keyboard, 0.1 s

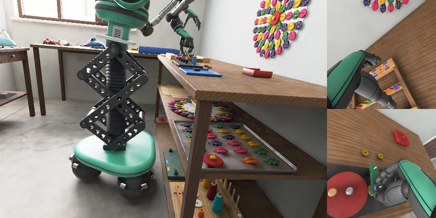R 139 33 1259, 0 100 0, 89 0 -45, 20, tips 15 30 125, 24 62 126, 6 67 125, -10 40 66, -21 39 59. L 198 -135 1587, 0 100 0, -100 0 -10, 96, tips 15 12 123, 21 -106 124, 4 -106 125, -13 -107 122, -28 -104 102. Base. Camera 916, 3 31 95, 100 -9 0

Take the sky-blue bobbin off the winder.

R> x20 thumb 3 17 -13 index -2 -9 -5 middle 0 -9 -6 ring 0 0 -1 little 0 0 -1
